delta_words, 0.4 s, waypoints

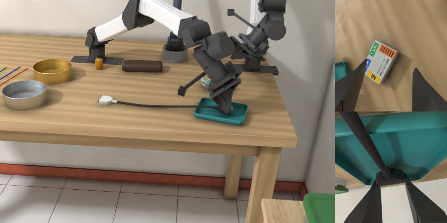R 197 597 1112, 64 76 -12, 16 3 99, 39. L 225 520 1351, -55 83 -1, 59 40 70, 75. Camera 626, 2 49 87, 100 -3 0

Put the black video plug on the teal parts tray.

R down 5 tipaway 0 close 5 L right 0 tipaway 0
